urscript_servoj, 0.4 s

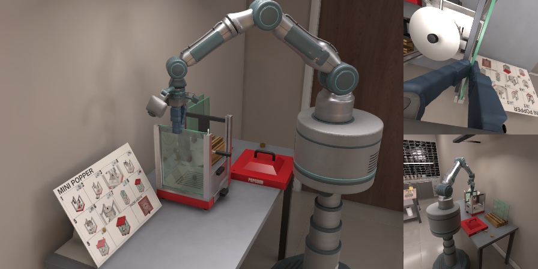R joints -50 46 79 1 54 35, 452 507 335, 0 2 -100, -25 97 2, 3. Torso joints 310. Base. Camera -589 1619 959, 59 -71 -39, -77 -64 0
servoj([-0.8740, 0.8079, 1.3709, 0.0102, 0.9435, 0.6121])
rq_move(246)
set_torso([0.310])
set_base([0.000, 0.000, 0.0000])

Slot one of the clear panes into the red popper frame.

servoj([-0.8730, 0.8144, 1.3654, 0.0120, 0.9440, 0.6100])
rq_move(255)
set_base([0.000, 0.000, -0.0002])
